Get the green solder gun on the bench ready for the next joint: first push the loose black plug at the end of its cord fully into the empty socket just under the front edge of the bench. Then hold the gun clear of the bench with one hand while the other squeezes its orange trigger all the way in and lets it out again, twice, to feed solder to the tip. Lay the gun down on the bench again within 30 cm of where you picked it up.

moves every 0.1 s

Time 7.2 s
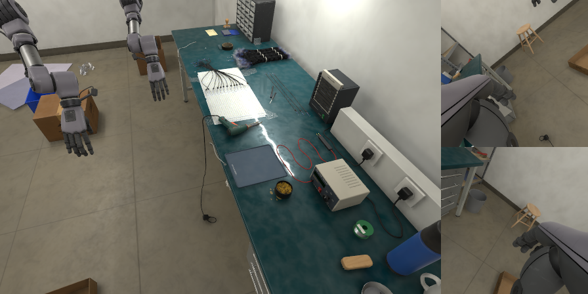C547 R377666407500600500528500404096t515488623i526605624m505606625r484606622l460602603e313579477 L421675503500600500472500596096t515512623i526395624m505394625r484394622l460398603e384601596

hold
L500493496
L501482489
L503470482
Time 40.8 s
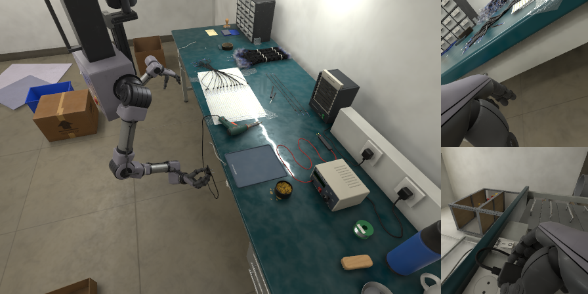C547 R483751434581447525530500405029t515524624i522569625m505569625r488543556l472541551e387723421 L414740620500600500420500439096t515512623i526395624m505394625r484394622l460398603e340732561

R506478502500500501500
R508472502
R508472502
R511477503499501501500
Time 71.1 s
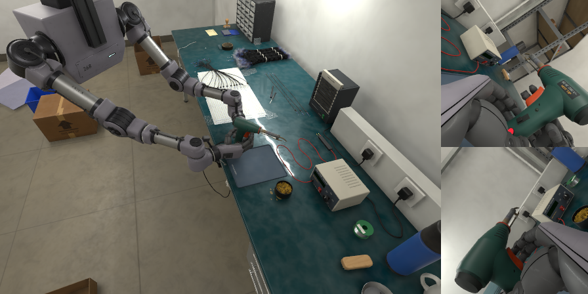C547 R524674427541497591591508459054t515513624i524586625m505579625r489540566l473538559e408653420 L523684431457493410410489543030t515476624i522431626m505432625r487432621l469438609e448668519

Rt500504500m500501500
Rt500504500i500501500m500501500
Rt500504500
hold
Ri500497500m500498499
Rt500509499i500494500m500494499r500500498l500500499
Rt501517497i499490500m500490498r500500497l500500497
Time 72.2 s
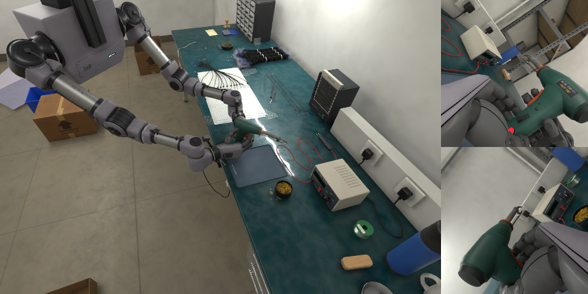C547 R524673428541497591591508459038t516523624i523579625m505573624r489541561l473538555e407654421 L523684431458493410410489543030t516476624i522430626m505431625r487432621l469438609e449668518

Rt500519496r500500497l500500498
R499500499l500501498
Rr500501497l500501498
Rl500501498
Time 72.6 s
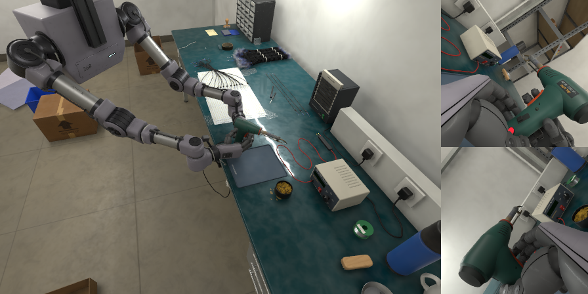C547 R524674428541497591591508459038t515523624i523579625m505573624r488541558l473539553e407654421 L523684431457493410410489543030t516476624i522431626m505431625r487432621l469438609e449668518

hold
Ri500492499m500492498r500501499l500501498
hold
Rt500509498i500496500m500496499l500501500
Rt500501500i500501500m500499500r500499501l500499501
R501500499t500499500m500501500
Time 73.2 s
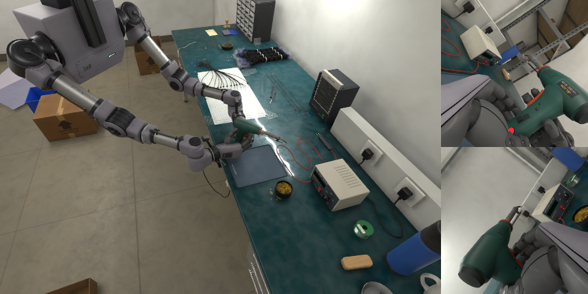C547 R524674427541497591591508459041t515521624i523580625m505575625r488542557l473539552e407654421 L523684431457493410410489543030t516476624i522431626m505431625r487432621l469438609e449668518

Ri500501500
Rt500501500m500500499
Rt500501500i500499500
Rt500498500i500503500m500503500
Rt500491500i501507500m500508500r500499504l500499504
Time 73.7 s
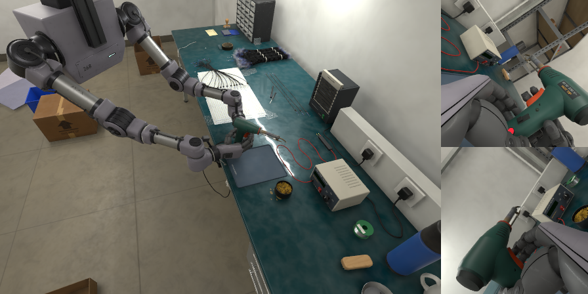C547 R524674427541497591591508459047t515518625i524582625m505578625r488541557l473539552e407654421 L523684431457493410410489543030t516476624i522431626m505432625r487432621l469438609e448668518

Rt500485499i501512499m500512500r500499506l500499505
Rt500485499i501513499m500514499l500499505
Rt500492500i501507500m500507500r500500505l500500504 Lt502464486r500504499
Ri500500501m500501500
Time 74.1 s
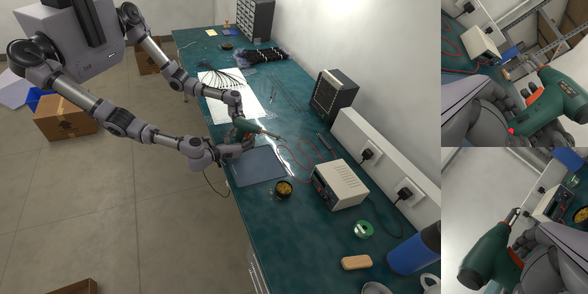C547 R524674427541497591591508459077t515503624i525597625m505593624r489540564l473537558e407654421 L523684431458493410410489543030t515476624i522431626m505432625r487432621l469438609e449668518

Ri500495501m500498501
R501500500t500501500i500495500
Ri500496500
Ri500497500
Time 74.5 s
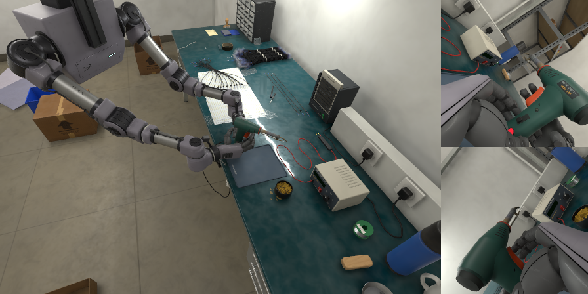C547 R524674427541497591591508459073t515503624i525592625m505591625r489540566l473538559e408654421 L523684431458493410410489543030t515476624i522431626m505432625r487432621l469438609e448668518

R501499499
Ri500499500
hold
R501500500
hold
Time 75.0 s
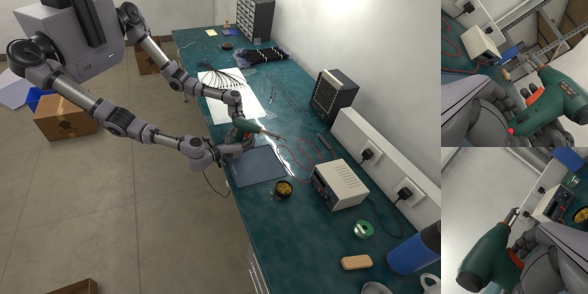C547 R524673427541497591591508459071t515504624i524590626m505591625r489540566l473538559e408653420 L523684431458493410410489543030t515476624i522431626m505432625r487432621l469438609e448668518

hold
hold
R494500486
R487501472
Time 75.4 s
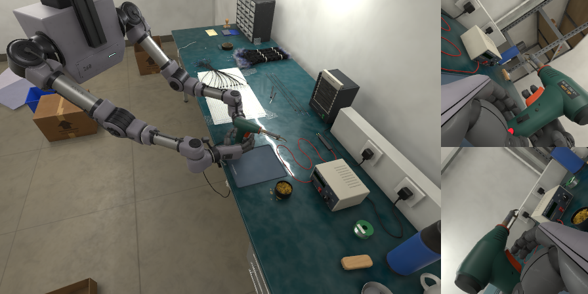C547 R523674424541497591591508459071t515504624i524590626m505591625r489540566l473538559e407654419 L523684431458493410410489543030t515476624i522431626m505432625r487432621l469438609e448668518

R476501461
R468500460 L499500500501500499500
R460500469 L498501507505498500500
R457499481 L495502515509496501500
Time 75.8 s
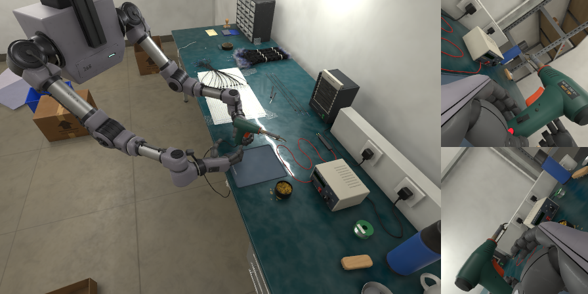C547 R509673409541498591591508459071t515504624i524590626m505591625r489540566l473538559e397663414 L523684433459498409410487541030t515476624i522431626m505432625r487432621l469438609e447669520

R459499490 L493502522514494501500
R463498493 L491502525517493500500
R472498494 L492502525517492500500
R479498495 L492502525517492501500
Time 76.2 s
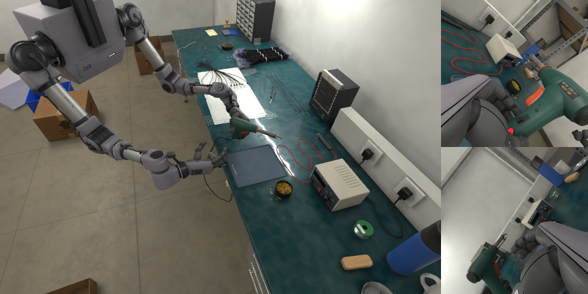C547 R495673406541498591591508459071t515504624i524590626m505591625r489540566l473538559e383672415 L519686443469519407406477527030t515476624i522431626m505432625r487432621l469438609e436676526

R488499497 L492502526518492501500
L492502526519492501500
L492503526519493501500
L492503525518493501500
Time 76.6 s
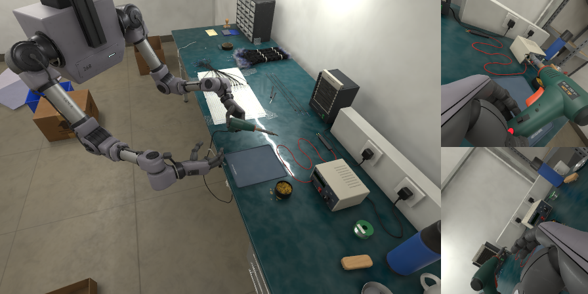C547 R493673406541497591591508459071t515504624i524590626m505591625r489540566l473538559e380674415 L516688455478544413405471509030t515476624i522431626m505432625r487432621l469438609e429680529

L492503525518492501500
L492503525518493501500t504464486r500504499
L492503525519493501500
L492504524519493501500
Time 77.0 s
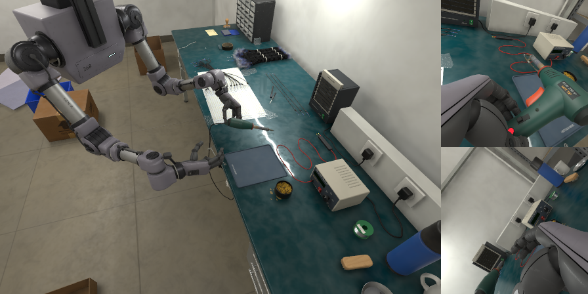C547 R493673406541497591591508459071t515504624i524590626m505591625r489540566l473538559e381674415 L513690466487565425405469490030t515476624i522431626m505432625r487432621l469438609e424681528

L492504524519493501500
L492504524519493501500
L492504523519493501500
L492504524519493502500
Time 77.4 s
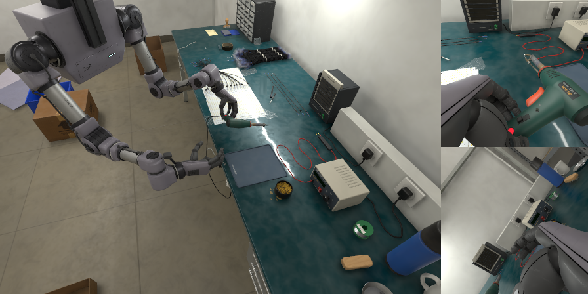C547 R493673406541497591591508459071t515504624i524590626m505591625r489540566l473538559e381674415 L510693477493582444408473472030t515476624i522431626m505432625r487432621l469438609e421682522

L492504523519493502500
L493505523519493501500
L494507521518493501500
L494510518516494501500
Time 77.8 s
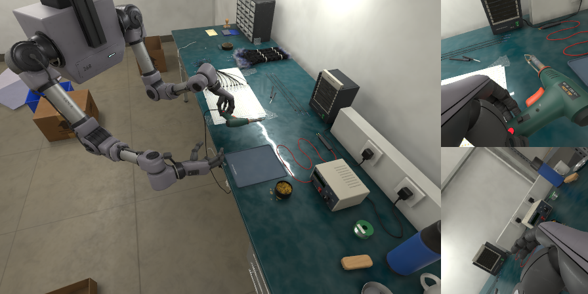C547 R493673406541497591591508459071t515504624i524590626m505591625r489540566l473538559e381674415 L507695487496594466413481456030t515476624i522431626m505432625r487432621l469438609e418682516

L496517511514495501500
L498525505512496501500
R500500500 L499526501510496501500
L499523500507497501500
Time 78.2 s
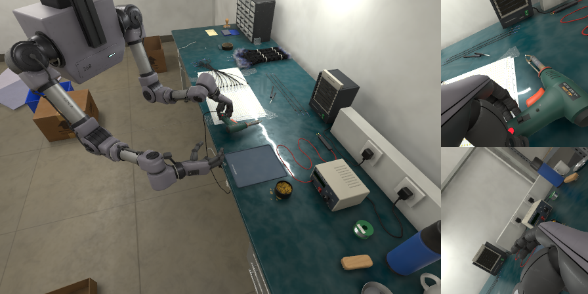C547 R493673406541497591591508459071t515504624i524590626m505591625r489540566l473538559e381674415 L506704490497598480416486448030t515476624i522431626m505432625r487432621l469438609e415681512

L500516499504499500500
L501511500
L500508500
L500506500
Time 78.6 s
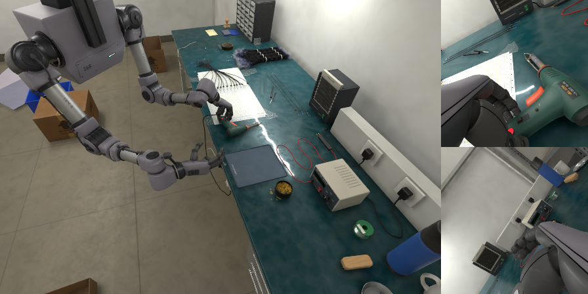C547 R493673406541497591591508459071t515504624i524590626m505591625r489540566l473538559e381674415 L506710490497599484416488447030t515476624i522431626m505431625r487432621l469438609e413682511

hold
hold
hold
hold
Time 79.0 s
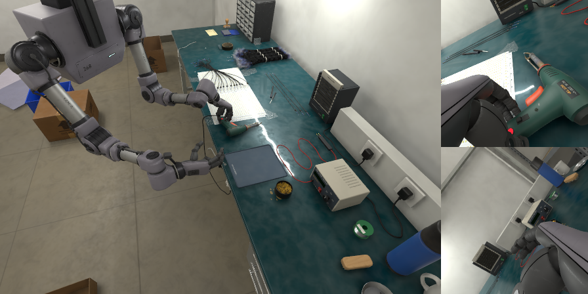C547 R493673406541497591591508459071t515504624i524590626m505591625r489540566l473538559e381674415 L506710490497599483416488447030t515476624i522431626m505431625r487432621l469438609e413682512

hold
L500501500t502477494i499514496m500506498r500502500
Lt500496500i500503500m500501500r500501500
Lt500501500i500499500m500499500r500499500
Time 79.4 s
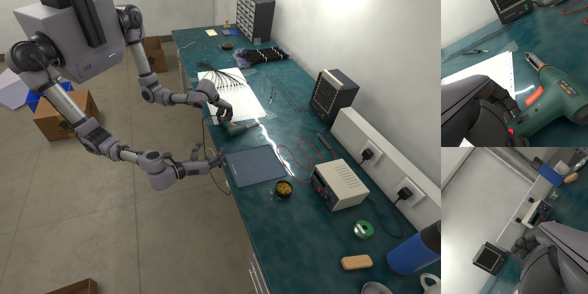C547 R493673406541497591591508459071t515504624i524590626m505591625r489540566l473538559e381674415 L506710490497599483416488447033t515478625i522431626m505431626r487431622l469438609e413682512

Ll500499500
Lt500500499i500499500m500499500r500499500l500498500
Li500499500m500499500r500498500
Lt500503500i500496500m500496500r500496500l499495500
Lt500506500i501493499m500493500r499492500l498490500
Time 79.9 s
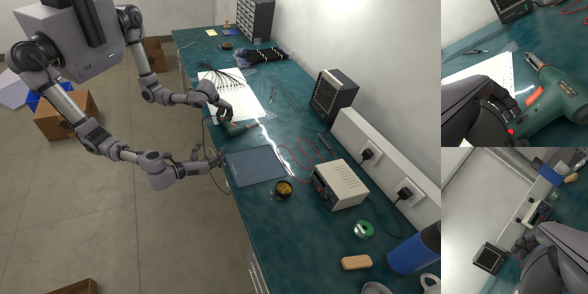C547 R493673406541497591591508459071t515504624i524590626m505591625r489540566l473538559e381674415 L506710490497599483416488447038t515480624i523427626m505427626r487428622l468434609e413682512

Lt500508500i501492499m500490500r499490500l497486500
Lt500508500i501491499m500489499r499489500l497486500
Lm500493500l498492500
Lm500497500r500497500l499495500
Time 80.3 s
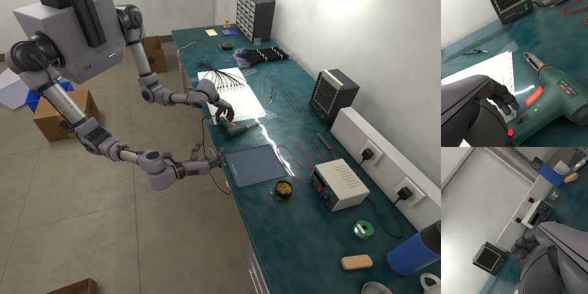C547 R493673406541497591591508459071t515504624i524590626m505591625r489540566l473538559e381674415 L506710490497599483416488447058t515489624i524417625m505416625r486416622l465418609e413682512

hold
Lm500501500r500501500
L500497500
L501489502
L500478504
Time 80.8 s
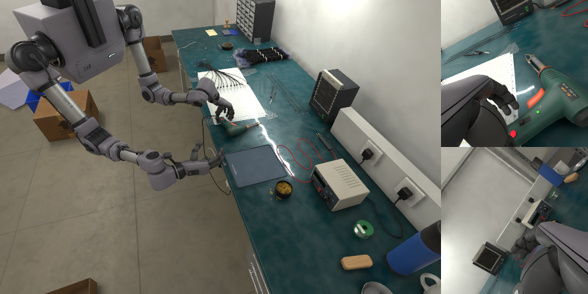C547 R493673406541497591591508459071t515504624i524590626m505591625r489540566l473538559e381674415 L506707490497599483416488447058t515490624i524417625m505417625r486417622l464417609e413682512

L498467506
L493462508
L485464508
L479468509
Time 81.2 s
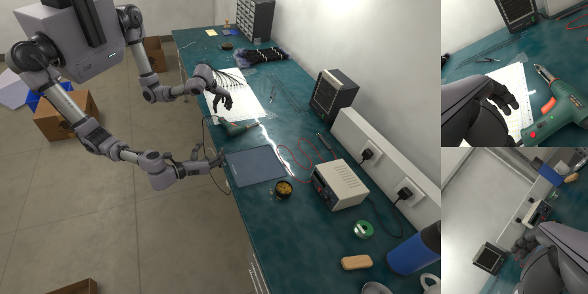C547 R493673406541497591591508459071t515504624i524590626m505591625r489540566l473538559e381674415 L502692494497599483416489447058t515490624i524417625m505417625r486417622l464417609e415681510

L478474508
L481479506
L485483505
L489487504
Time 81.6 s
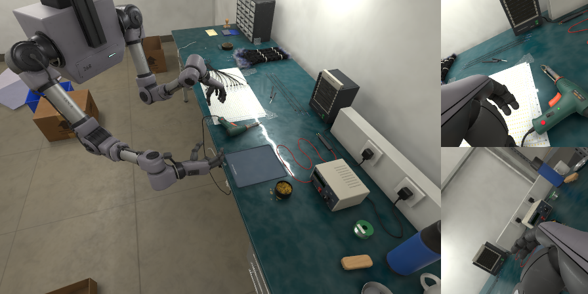C547 R493673406541497591591508459071t515504624i524590626m505591625r489540566l473538559e381674415 L495684496497599483416488447058t515490624i524417625m505417625r486417622l464417609e412681507

hold
L499498500
hold
hold
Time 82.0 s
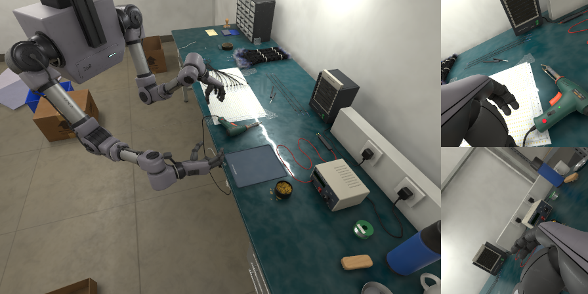C547 R493673406541497591591508459071t515504624i524590626m505591625r489540566l473538559e381674415 L494683496497599483416488447058t515490624i524417625m505417625r486417622l464417609e411681506

hold
hold
L499500501
hold
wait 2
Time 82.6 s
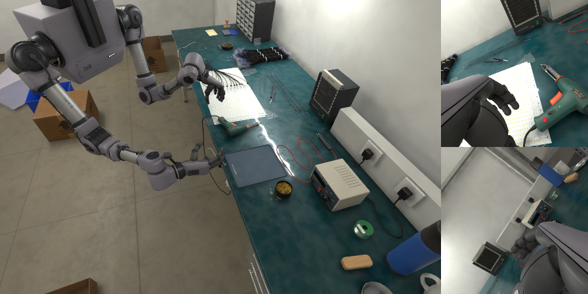C547 R493673406541497591591508459071t515504624i524590626m505591625r489540566l473538559e381674415 L494683497497599483416488447058t515490624i524417625m505417625r486417622l464417609e411681507

hold
hold
hold
hold
